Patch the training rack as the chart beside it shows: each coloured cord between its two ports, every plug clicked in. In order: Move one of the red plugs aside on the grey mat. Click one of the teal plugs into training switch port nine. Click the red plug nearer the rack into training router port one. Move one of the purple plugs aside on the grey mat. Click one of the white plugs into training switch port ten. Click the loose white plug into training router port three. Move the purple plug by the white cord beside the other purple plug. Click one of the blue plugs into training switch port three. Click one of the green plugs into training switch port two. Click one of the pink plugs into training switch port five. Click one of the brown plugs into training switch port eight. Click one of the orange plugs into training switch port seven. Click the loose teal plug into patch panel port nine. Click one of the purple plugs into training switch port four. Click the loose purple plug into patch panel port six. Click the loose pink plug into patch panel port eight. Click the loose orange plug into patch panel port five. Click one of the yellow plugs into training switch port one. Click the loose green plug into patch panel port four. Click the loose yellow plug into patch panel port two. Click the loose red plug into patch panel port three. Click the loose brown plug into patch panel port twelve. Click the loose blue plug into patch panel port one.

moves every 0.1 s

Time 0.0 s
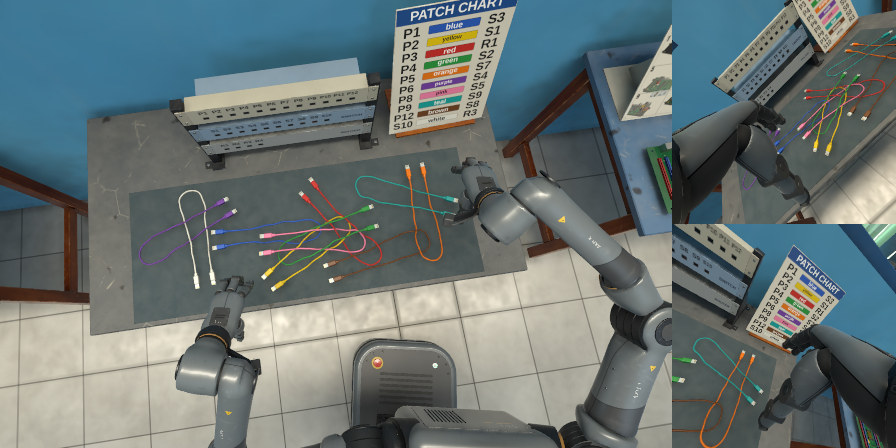C578 R577723314500600499505501600096t517487622i529606624m506607625r482607621e650695245 L453735249500600500495500400096t517513622i529394623m506393625r482393621e452745159

hold
R500498500 L500498500
R500493500e500493500 L500493500e500493500
R500486500e500485500 L500486500e500486499
R500480499e500480500 L501480499e500480500
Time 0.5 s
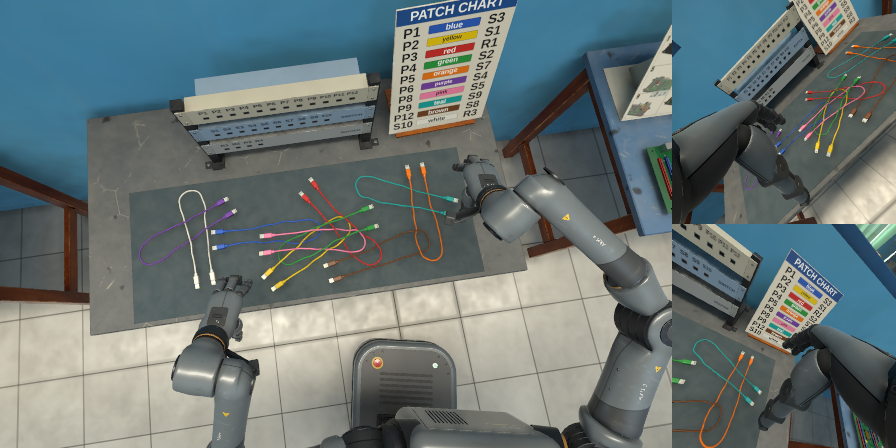C578 R576718314501600499505501600096t517487622i529606624m506607625r482607621e650692244 L453730249500600500495500400096t517513622i529394623m506393625r482393621e452742159

R501475499e499478500 L501475499e499477502
R500475500e499478500 L500475500e499477502
R500477500e499478500 L500476500e499478501
R500479500e500479500 L500479500e500479501
R500479500e500479500 L500480500e500479500
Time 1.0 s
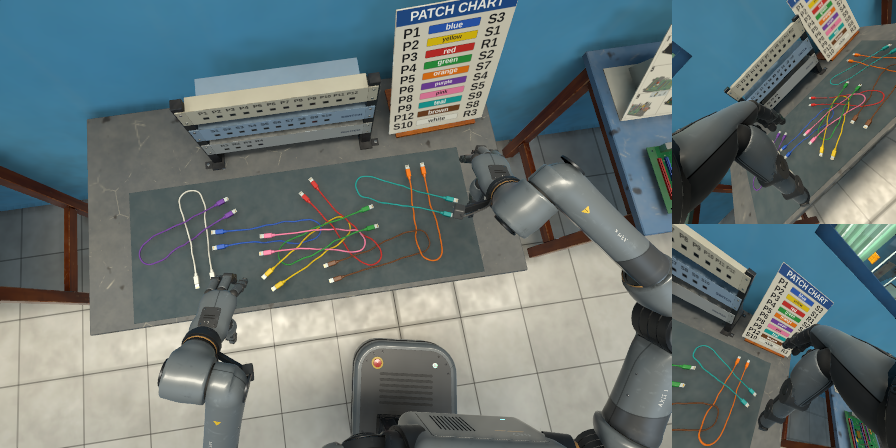C578 R576706314501600499505500600096t517487622i529606624m506607625r482607621e649680244 L453719249500600500495500400096t517513622i529394623m506393625r482393621e452730159

R500480500e500480500 L500480500e500480499
R500481500e500481500 L500480500e500480500
R500481500e501481500 L500481500e500481500
R500481500e501480500 L500481500e500481500
R501479500e500479500 L500479500e500479500
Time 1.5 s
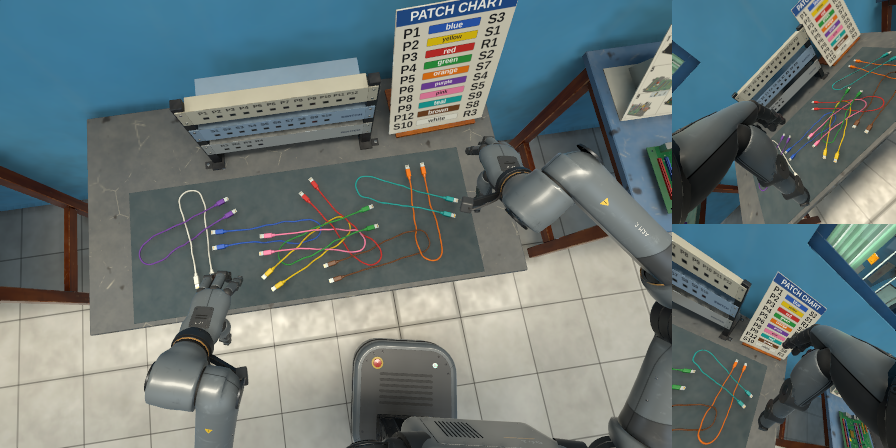C578 R576694314500600499505501600096t517487622i529606624m506607625r482607621e649669244 L453707249500600500495500400096t517513622i529394623m506393625r482393621e452719159

R501480500e500480500 L500479499e500479499
R500482499e501481500 L500482499e501482498
R500488499e502484501 L501489500e502486497
L501495500
L500499500
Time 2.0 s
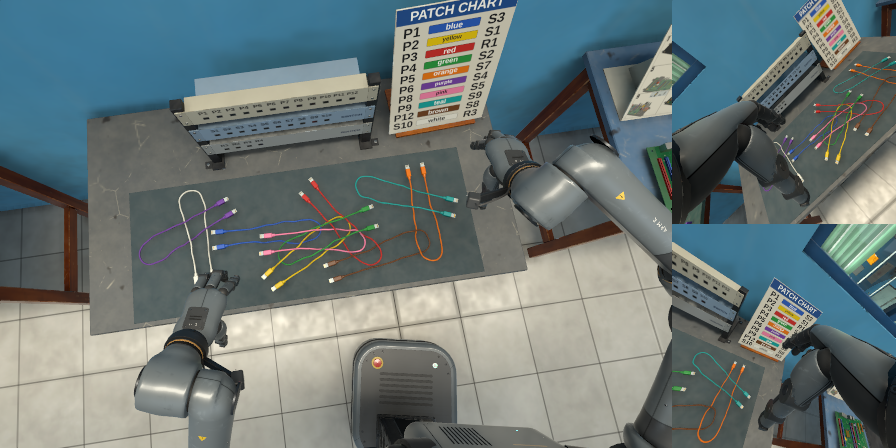C578 R577688314501600499505501600096t517487622i529606624m506607625r482607621e650661245 L453700249500600500495500400096t517513622i529394623m506393625r482393621e453711158

hold
hold
hold
hold
R499500499500500501500
R497503498498500503500
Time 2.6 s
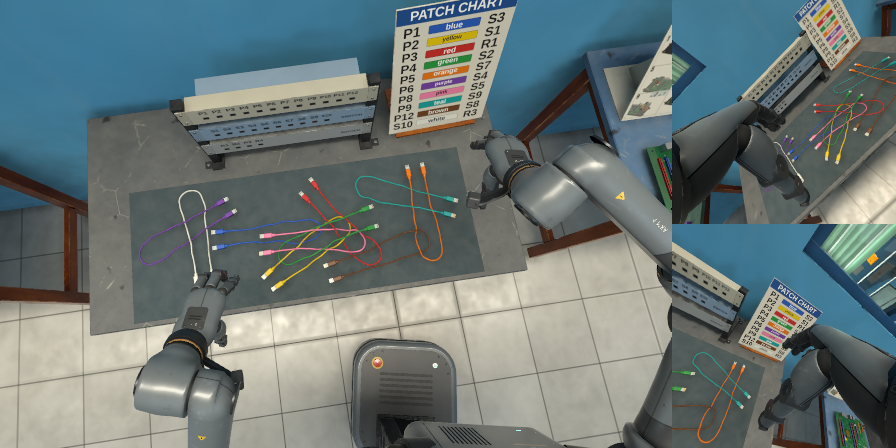C578 R576688314500600499505501600096t517487622i529606623m506607625r482607621e650661245 L453700249500600500495500400096t517513622i529394623m506393625r482393621e453711159

R493507495496500505500
R489511491494499508500
R486514487492499511500
R483515484489500514500
R480515480487500517500e507516502
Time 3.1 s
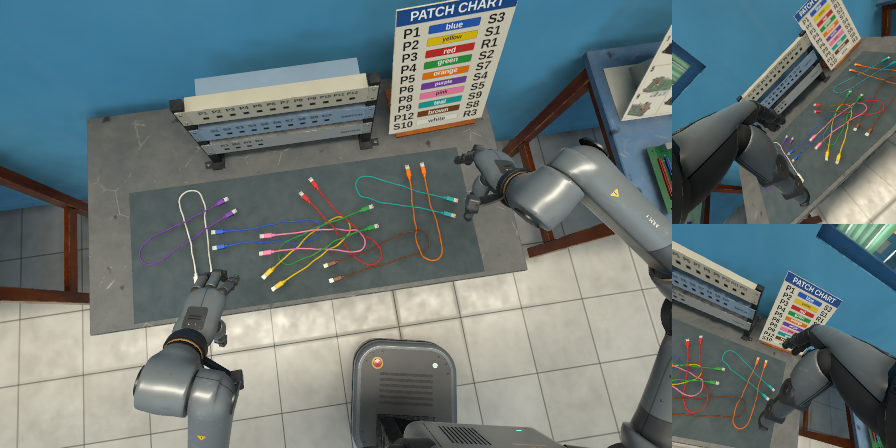C578 R569694308483598486503514599096t517487622i529606623m506607625r482607621e652667246 L453700249500600500495500400096t517513622i529394623m506393625r482393621e453711159

R478515476484501520500e509519502
R477513473481502523500e510523502
R477508471479503525500
R479502469476504526500
R481495468472505528500e512534499
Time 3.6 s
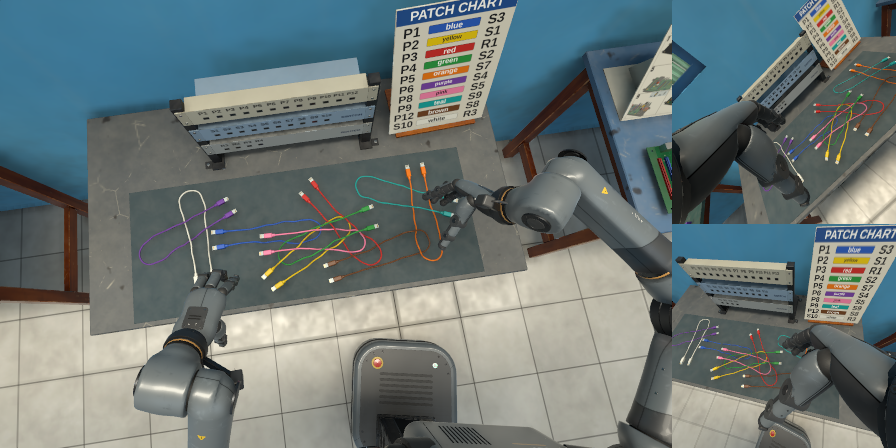C578 R555699292445572457494548588096t517487622i529606623m506607625r482607621e657680247 L453700249500600500495500400096t517513622i529394623m506393625r482393621e452711159

R484489469468507529500e514534497
R490481473464508530500e514536494
R497475479461509530500e514541491
R505469487457509530500e514542488
R515466495453509530500e515542484
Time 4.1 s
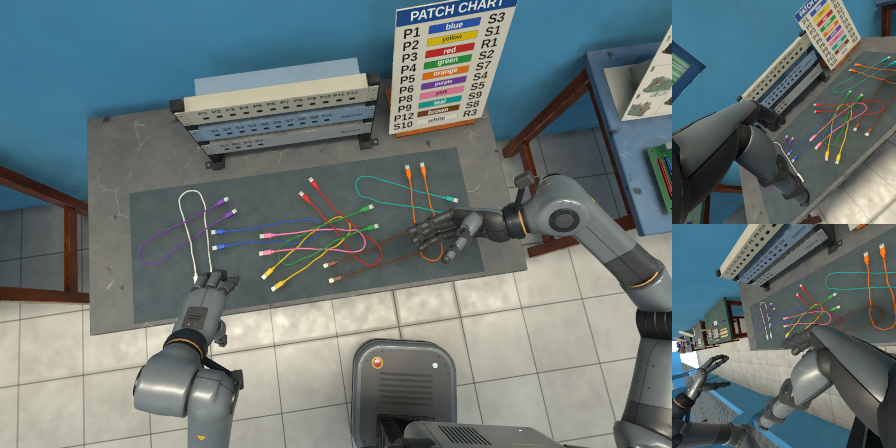C578 R549687279417505444471582549096t517487622i529606623m506607625r482607621e664700243 L453700249500600500495500400096t517513622i529394623m506393625r482393621e452711159

R526466505450509530500e515543480
R536469514448508530500e515543476
R547476523445506530500e514544472
R555485531444503529500e513541469
R563497536442501530500e513540464
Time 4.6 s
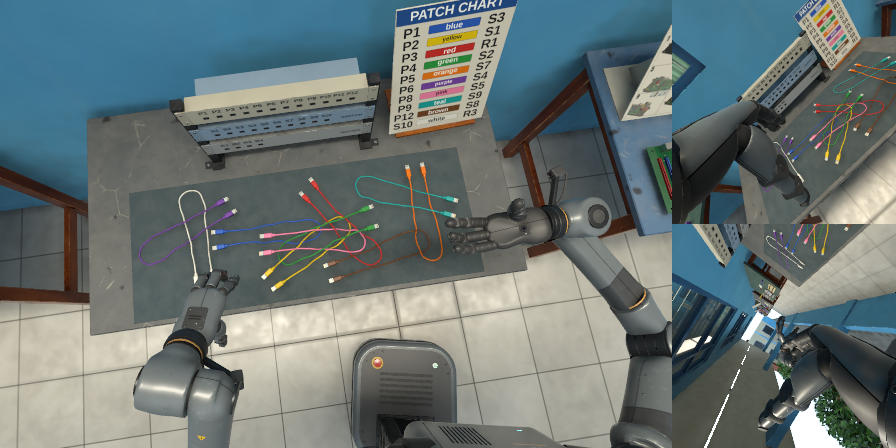C578 R571668289436423503426561471096t517487622i529606623m506607625r482607621e673722230 L453700249500600500495500400096t517513622i529394623m506393625r482393621e452711159

R570510539441499531500e513538459
R573524538441497532500e511536456
R574537535442495534500e510533452
R575550530443495536500e509529449
R574559522446495536500e507524446
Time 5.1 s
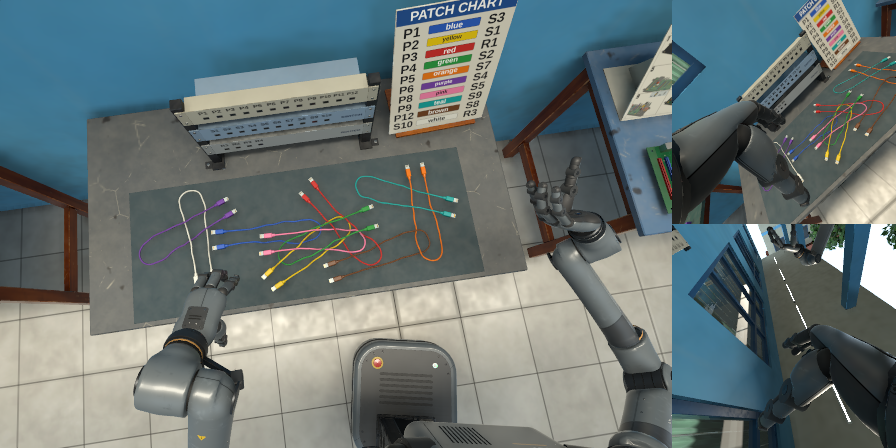C578 R611683311476447581422461451096t517487622i529606623m506607625r482607621e679739206 L453700249500600500495500400096t517513622i529394623m506393625r482393621e452711159

R573566513448496535500e506519444
R571568504451498534500e505514444
R568566494455500531500
R563561483458501526500
R560557473460502522500
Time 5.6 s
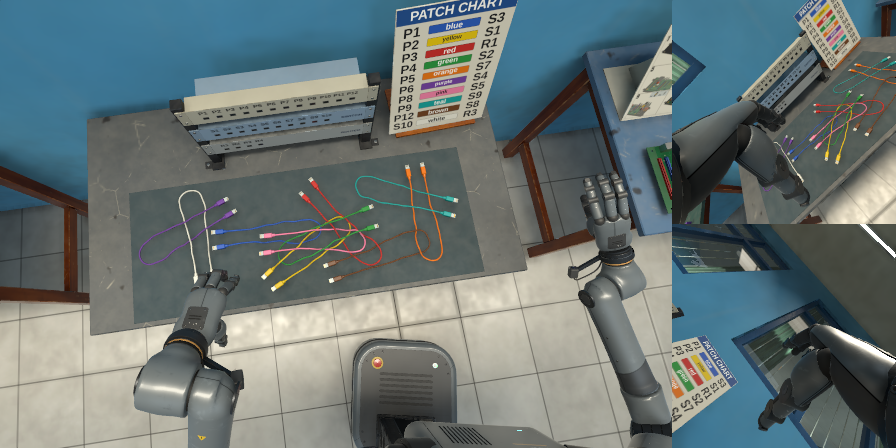C578 R648720312483520596466407514096t517487622i529606623m506607625r482607621e683744177 L453700249500600500495500400096t517513622i529394623m506393625r482393621e453711159

R556550465463503518500
R549541458466502513500e503488452
R542533454468501510500e500487456
R534525450471501507500e499485460
R529519449472501505500e499483463
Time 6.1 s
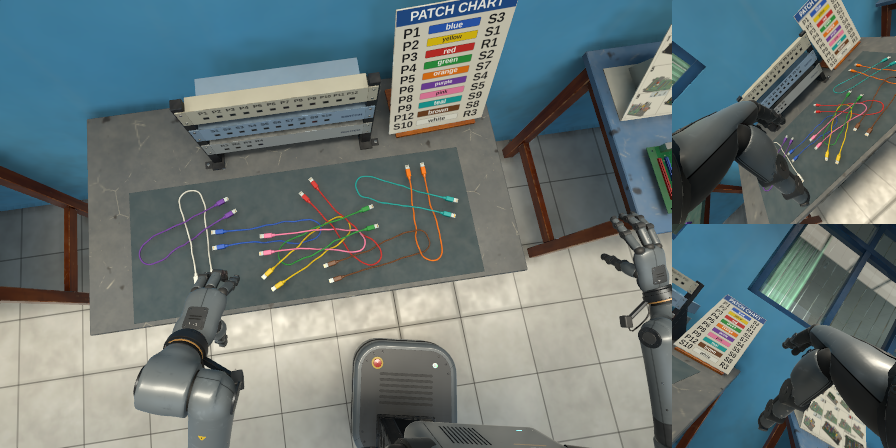C578 R673743288475569568489428569096t517487622i529606623m506607625r482607621e685737151 L453700249500600500495500400096t517513622i529394623m506393625r482393621e453711159

R522513450474500504500e500481468
R517509451476499503500e500480472
R514506451478498501500e500479474
R510504453479498501500e500478477
R507501456480499501500e500479481 L500500500
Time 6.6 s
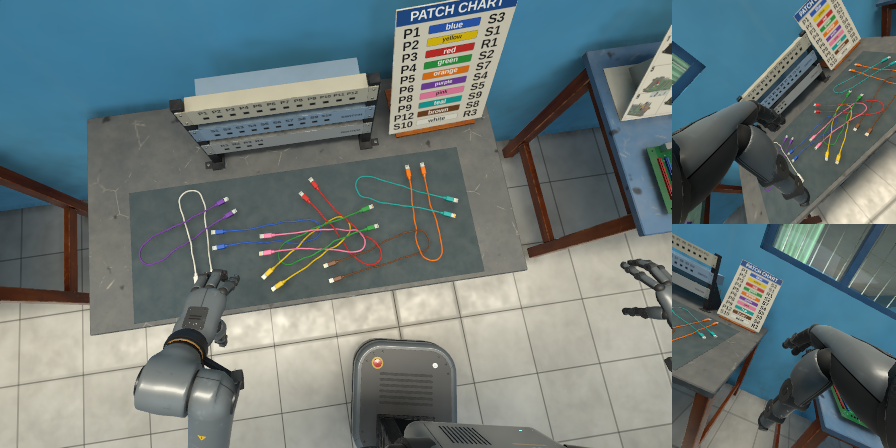C578 R682749262471589536490460591096t517487622i529606623m506607625r482607621e684726135 L453700249500600500495500400096t517513622i529394623m506393625r482393621e452711159

R505499460482499500500
R503498463483498500500
R501498467485498500500
R501497472487498500500
R501497477489498500500
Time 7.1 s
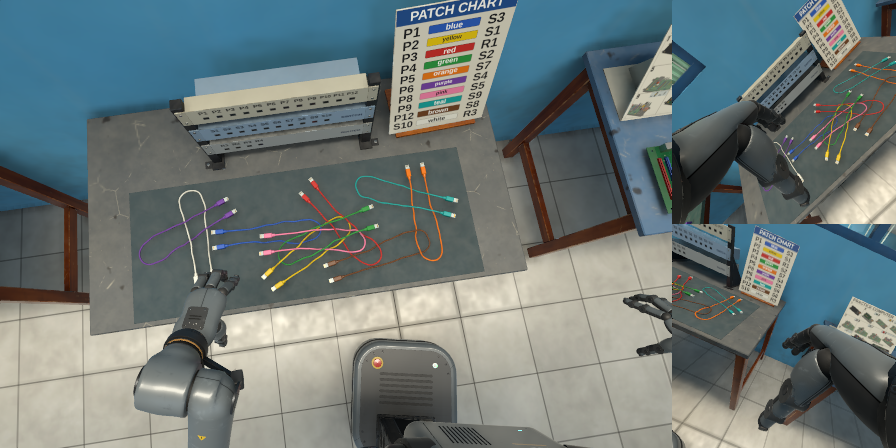C578 R683748239470595504488492599096t517487622i529606623m506607625r482607621e683718127 L453700249500600500495500400096t517513622i529394623m506393625r482393621e452711159

R500497482492499499500
R500498487494500499500
R501498492496500500500
R500499496498499500500
hold
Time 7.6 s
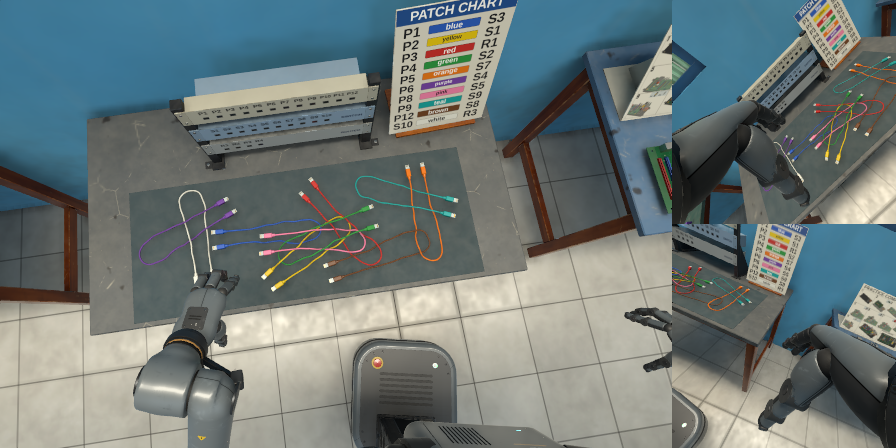C578 R683747232470595494486502599096t517487622i529606623m506607625r482607621e683715125 L453700249500600500495500400096t517513622i529394623m506393625r482393621e452711159

hold
B500500501
B500500509
B500500525
R500500501 L499500499 B500500543
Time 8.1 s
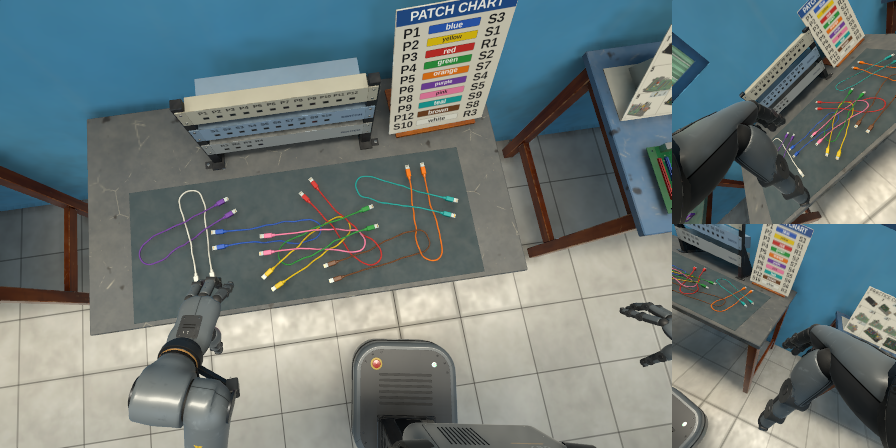C578 R680747237471595493482502598096t517487622i529606623m506607625r482607621e684715128 L450700244500600500500500400096t517513622i529394623m506393625r482393621e453711155

R499500501 B500500558
B500500566
L499500499 B500500567
R500500500 B500500565
B500500557
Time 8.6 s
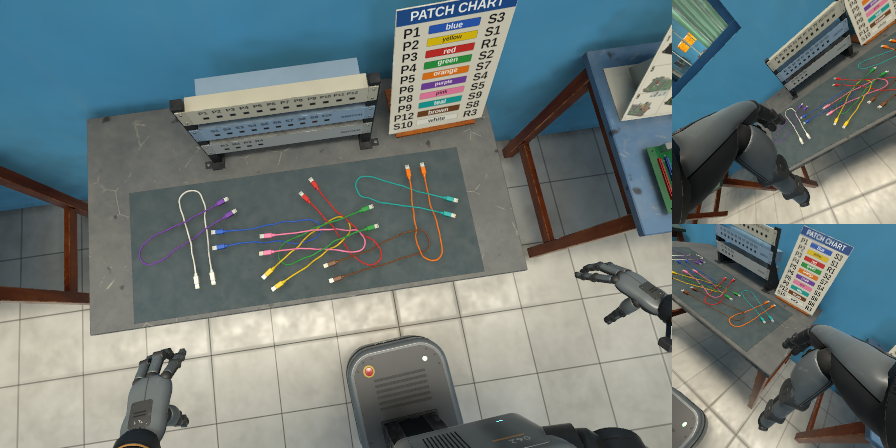C578 R658747260473595486459502591096t517487622i529606623m506607625r482607621e688715155 L433700211501600500523500403096t517513622i529394623m506393625r482393621e457711127

B500500546
B500500529
R501500500 L501500501 B501500511
R502500499 L501500502 B508500498
B520500491
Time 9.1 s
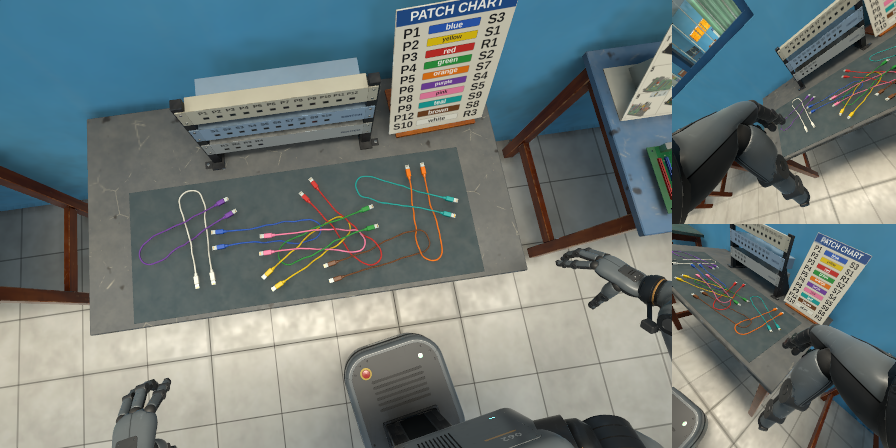C578 R651747266475595485452502588096t517487622i529606623m506607625r482607621e688715166 L429700201500600500530500405096t517513622i529394623m506393625r482393621e460711117

B534500487
R498502506499500500500 B546499484
B554499481
B559499481
B560499481
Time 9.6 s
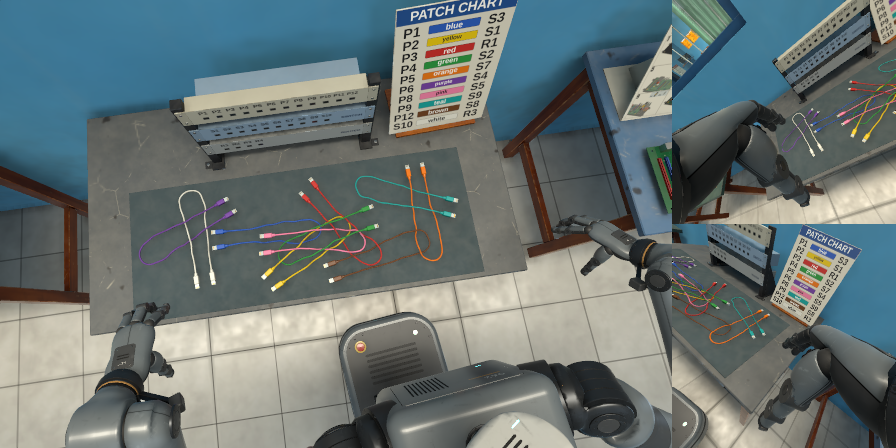C578 R650747289473595486458502591096t517487622i529606623m506607625r482607621e681715184 L424700239501600500524500403096t517513622i529394623m506393625r482393621e451711148

B557499481
B551499483
B541499487
B528500491
B514500497
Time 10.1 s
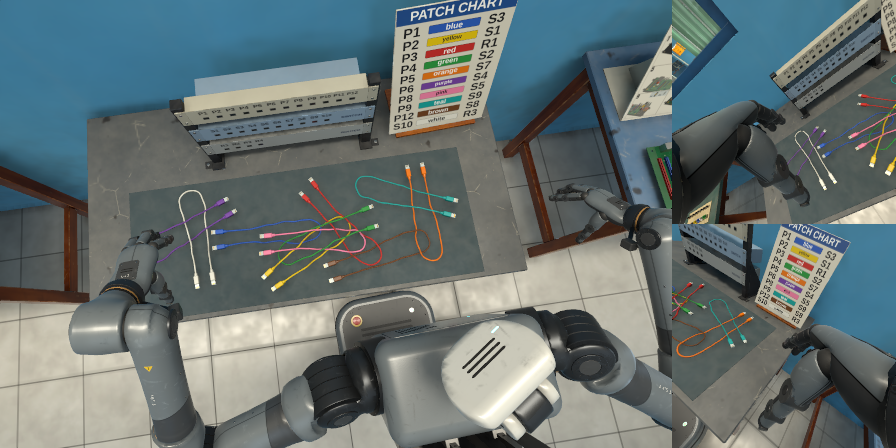C578 R650748307473595487463502593096t517487622i529606623m506607625r482607621e675715201 L422701269501600499519499402096t517513622i529394623m506393625r482393621e443711179

hold
hold
hold
hold
hold
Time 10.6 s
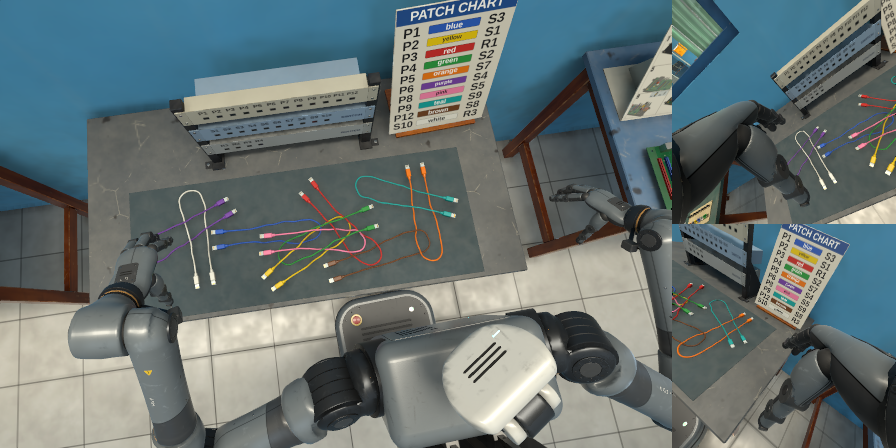C578 R650747306473595487463502593096t517487622i529606623m506607625r482607621e675715202 L422700268500600500519500402096t517513622i529394623m506393625r482393621e443711180

hold
hold
hold
hold
Lr501513502
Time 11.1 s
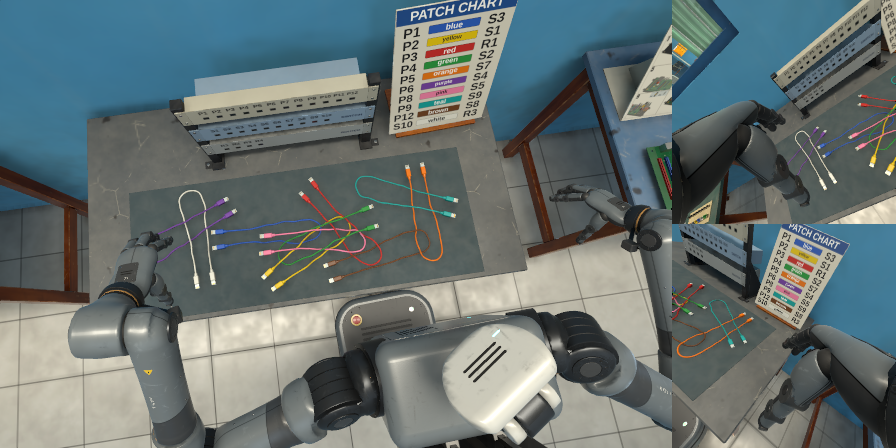C578 R650747306473595487463502593096t517487622i529606623m506607625r482607621e675715202 L422700268500600500519500402096t517513622i529394623m506393625r482394621e443711180

Lr504545493
Lr505560469
Lr503547451
Lr501521456
hold
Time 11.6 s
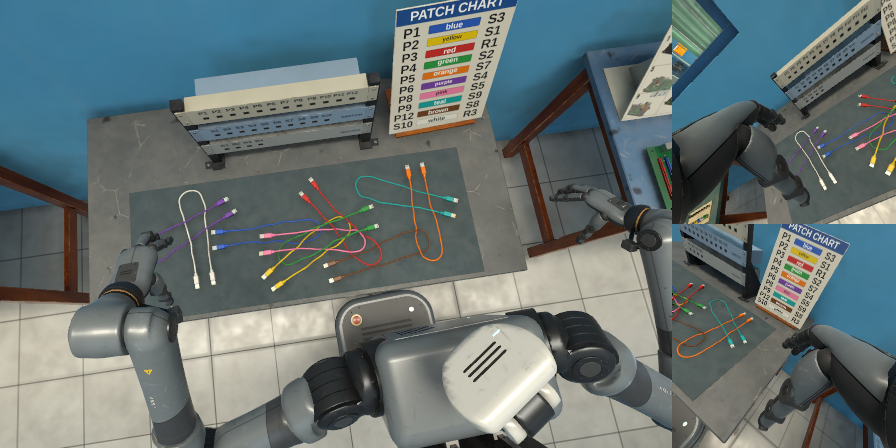C578 R650747306473595487463502593096t517487622i529606623m506607625r482607621e675715202 L422700268500600500519500402096t517513622i529394623m506393625r487460572e443711180

hold
L507503502500505499500t500499500i500501500m500501500r500500497
L515506504501511498500t500494502i499506501m500507500
L524510506502518498500t500488502i499511501m500512500
L531514508502523497500t500486501i499514501m500512500
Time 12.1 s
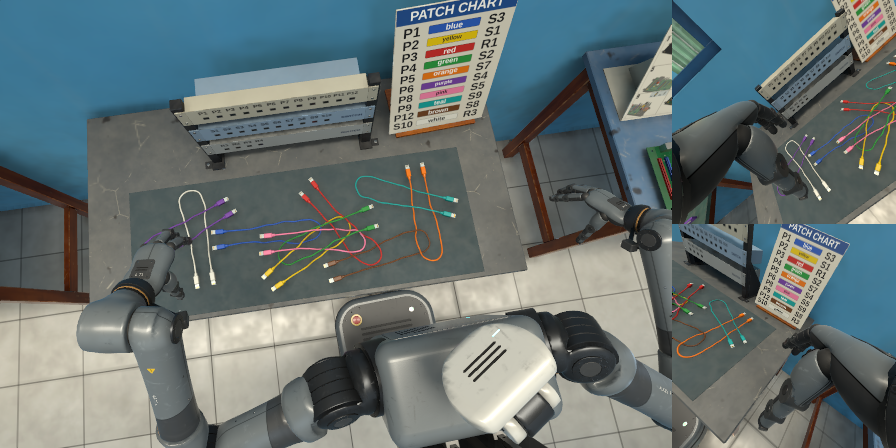C578 R650747306473595487463502593096t517487622i529606623m506607625r482607621e675715202 L430704270503600501499501400085t517504624i528403625m506402625r487460567e444714181

L535515509501526496500t500489500i499512500m500512500
L537515510501527495500t500491499i499511500m500512500
L536515510501527495500t500489500i499511500m500512500
L536516510500527495500t500487500i499512500m500512500
L536516511499527495500t500488500i499512500m500512500e494498511
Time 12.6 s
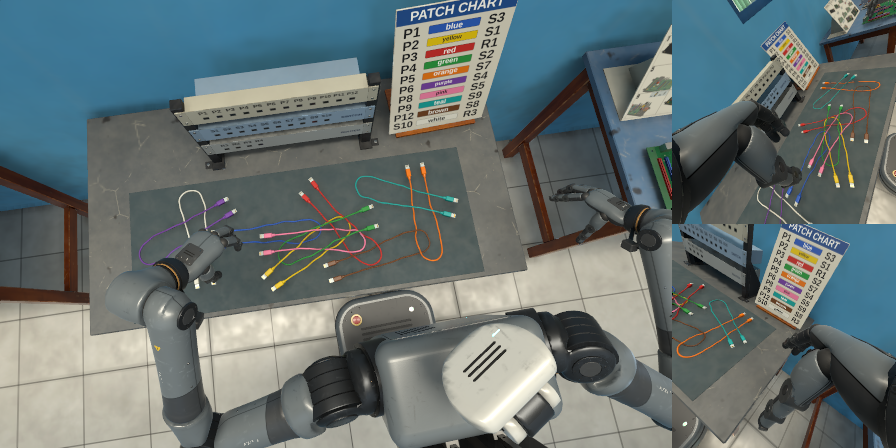C578 R650747306473595487463502593096t517487622i529606623m506607625r482607621e675715202 L451712275512599498451504413048t517486624i526423625m506421625r487460567e443718185

L536515511499527495500t500490500i499512500m500512500e492495513
L537515511499527495500t500491500m500512500
L537516511499527495500t500491500i499506500m500505500
L537515511498526496500t500498500i500502500m500501500
L537515511497526496500t500492498i499507498m500505498r500500499
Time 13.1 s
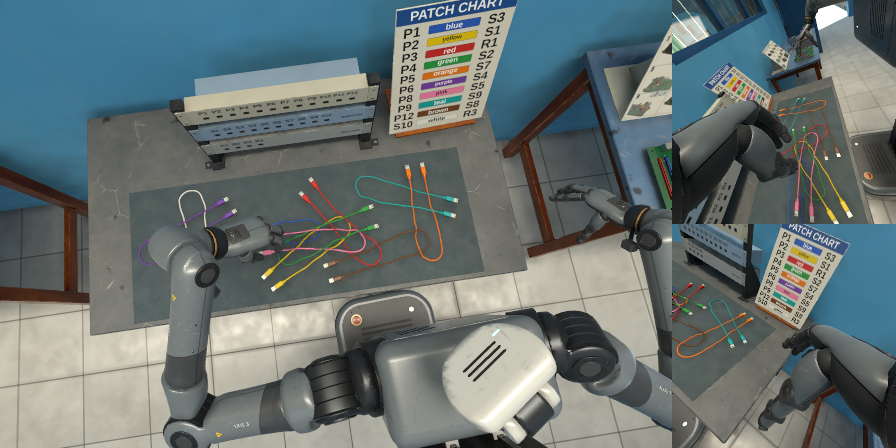C578 R650747306473595487463502593096t517487622i529606623m506607625r482607621e675715202 L471720281516598488415508448026t517475624i525434625m506432625r487460567e437714195

L537515511497527496500t500499500i500502500m500503500r500500499
L537516512497527496500t500495499i500503499m500502499
L536516512497526497500t501485496i499507498m500506498r500500498
L536516511497526497500t500499500i500499500m500501500r500500501
L537515511497526497500t501494499i500502500m500504500r500500499
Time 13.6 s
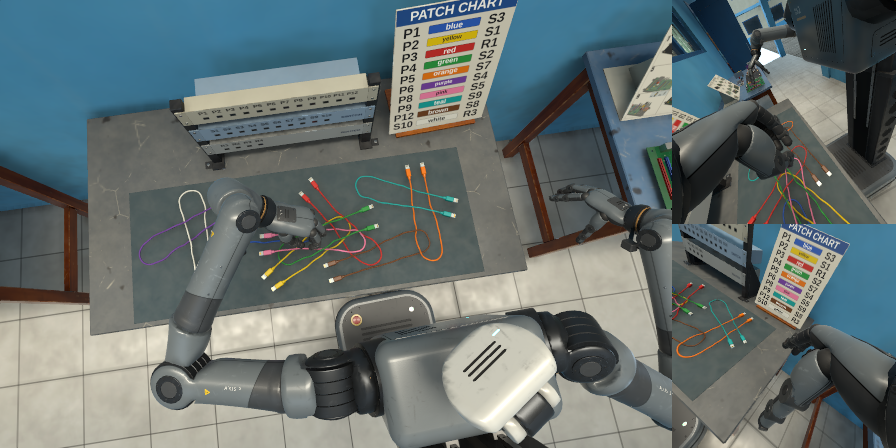C578 R650747306473595487463502593096t517487622i529606623m506607625r482607621e675715202 L491729286513596474401512496010t517465622i525439624m506438623r487460566e433707217

L538515512496526498500t499508503i500495502m500496502r500500501
L537515512496525499500t499506502r500500501
L535514510496524499500
L529511508497519499500t500502500e518510541
L522508505499514500500e512498529
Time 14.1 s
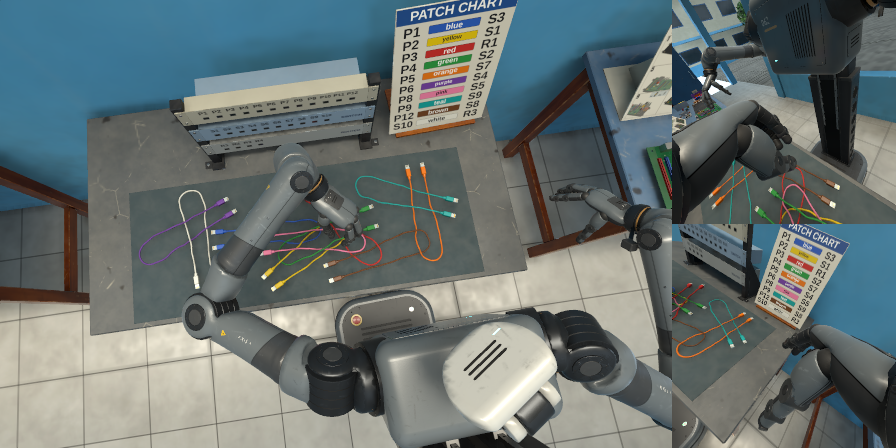C578 R650747306473595487463502593096t517487622i529606623m506607625r482607621e675715202 L509736291501593463408515536019t517471624i525436625m506435625r487460567e441716247

L511505502500507500500e506497515
Le501498504
L499500500500500499500
hold
hold
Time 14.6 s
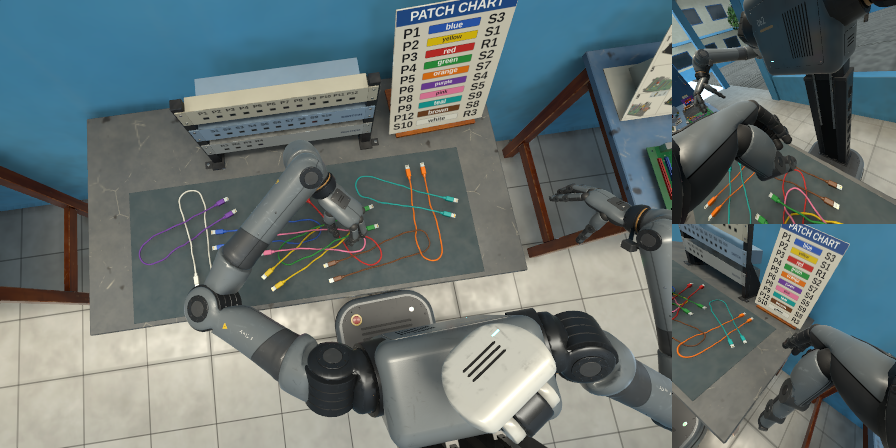C578 R650747306473595487463502593096t517487622i529606623m506607625r482607621e675715202 L511737291500593463410516540019t517471624i525436625m506435625r487460567e442715251

B500500499
B500500491
B500500475
R501500499 L501499500 B500500456
B500500441
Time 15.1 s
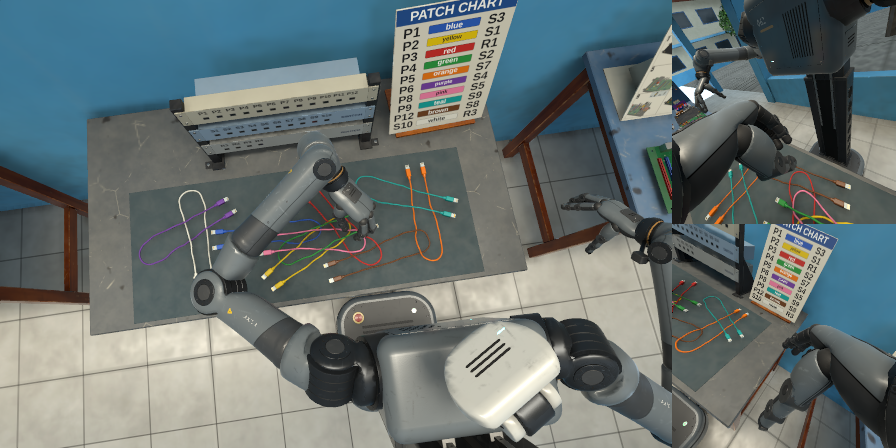C578 R658747298472595490472502596096t517487622i529606623m506607625r482607621e674715195 L518737296497593464414516548019t517471624i525436625m506435625r487460567e445715258

B500500435
B500500436
B500500442
B500500453
B500500469
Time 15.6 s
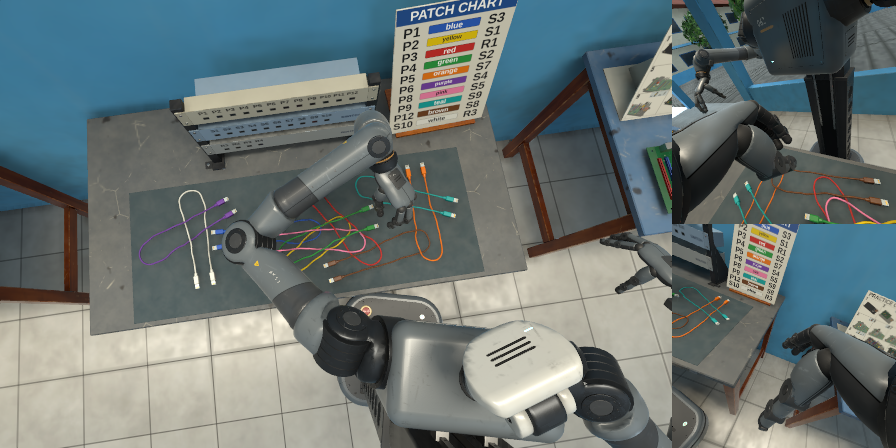C578 R675747275470595496493502600096t517487622i529606623m506607625r482607621e668715170 L538737303489593465426516565019t517471624i525436625m506435625r487460567e459715283

B500500486
R499500501 L499501500
hold
hold
hold
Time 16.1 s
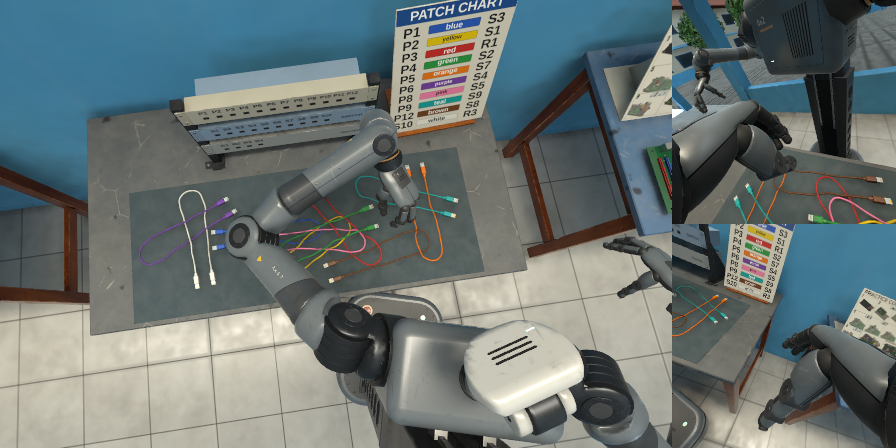C578 R675747274470595496494502600096t517487622i529606623m506607625r482607621e667715168 L538737303488593465427516566019t517471624i525436625m506435625r487460567e461715286

hold
L497503503499505500500e501494504
L493507506498510501500e504489509
L489511510497516502500e509486514
L486513512497521502500e513485517
